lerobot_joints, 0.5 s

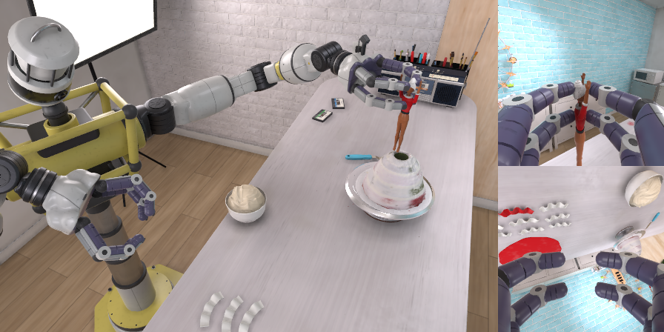R joints 88 25 -50 115 77 -83 -32, 647 45 327, 44 64 -63, -58 74 34, 49, tips 30 -37 211, 29 37 211, -29 37 210, -29 -37 211. L joints 80 90 -52 97 -94 28 -83, 807 817 487, 100 -8 -1, -8 -100 0, 19, tips 30 22 233, 29 -23 234, -29 -22 234, -29 20 234. Torso joints 554. Camera 1325 -68 1004, -66 42 -62, 59 81 -7
{"right_j1.pos": 88.0, "right_j2.pos": 25.4, "right_j3.pos": -50.3, "right_j4.pos": 115.4, "right_j5.pos": 77.1, "right_j6.pos": -82.9, "right_j7.pos": -32.2, "right_grip.pos": 24, "right_thumb_x.pos": 30.0, "right_thumb_y.pos": -37.5, "right_thumb_z.pos": 210.9, "right_index_x.pos": 29.5, "right_index_y.pos": 36.6, "right_index_z.pos": 210.8, "right_middle_x.pos": -29.5, "right_middle_y.pos": 36.8, "right_middle_z.pos": 210.2, "right_ring_x.pos": -29.5, "right_ring_y.pos": -37.0, "right_ring_z.pos": 210.7, "left_j1.pos": 80.2, "left_j2.pos": 89.8, "left_j3.pos": -52.1, "left_j4.pos": 97.1, "left_j5.pos": -94.3, "left_j6.pos": 28.4, "left_j7.pos": -82.7, "left_grip.pos": 10, "left_thumb_x.pos": 29.6, "left_thumb_y.pos": 22.1, "left_thumb_z.pos": 233.5, "left_index_x.pos": 29.5, "left_index_y.pos": -22.9, "left_index_z.pos": 233.8, "left_middle_x.pos": -29.5, "left_middle_y.pos": -21.8, "left_middle_z.pos": 233.6, "left_ring_x.pos": -29.5, "left_ring_y.pos": 20.0, "left_ring_z.pos": 234.4, "t1.pos": 553.8}

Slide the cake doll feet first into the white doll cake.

{"right_j1.pos": 88.0, "right_j2.pos": 25.4, "right_j3.pos": -50.3, "right_j4.pos": 115.4, "right_j5.pos": 77.2, "right_j6.pos": -82.9, "right_j7.pos": -32.3, "right_grip.pos": 24, "right_thumb_x.pos": 30.0, "right_thumb_y.pos": -37.9, "right_thumb_z.pos": 211.4, "right_index_x.pos": 29.5, "right_index_y.pos": 36.9, "right_index_z.pos": 210.2, "right_middle_x.pos": -29.5, "right_middle_y.pos": 36.9, "right_middle_z.pos": 210.0, "right_ring_x.pos": -29.5, "right_ring_y.pos": -36.6, "right_ring_z.pos": 210.6, "left_j1.pos": 79.5, "left_j2.pos": 90.3, "left_j3.pos": -52.0, "left_j4.pos": 94.0, "left_j5.pos": -88.7, "left_j6.pos": 27.3, "left_j7.pos": -89.3, "left_grip.pos": 2, "left_thumb_x.pos": 29.5, "left_thumb_y.pos": 5.2, "left_thumb_z.pos": 226.5, "left_index_x.pos": 29.5, "left_index_y.pos": 3.8, "left_index_z.pos": 222.4, "left_middle_x.pos": -29.5, "left_middle_y.pos": 4.1, "left_middle_z.pos": 222.6, "left_ring_x.pos": -29.5, "left_ring_y.pos": -7.4, "left_ring_z.pos": 221.9, "t1.pos": 553.9}
